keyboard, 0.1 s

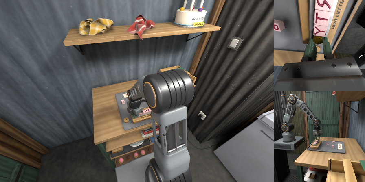R -14 603 425, 0 100 0, 61 0 -79, 20. Base. Camera 1523, 0 67 74, 100 0 0

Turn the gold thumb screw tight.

> z15
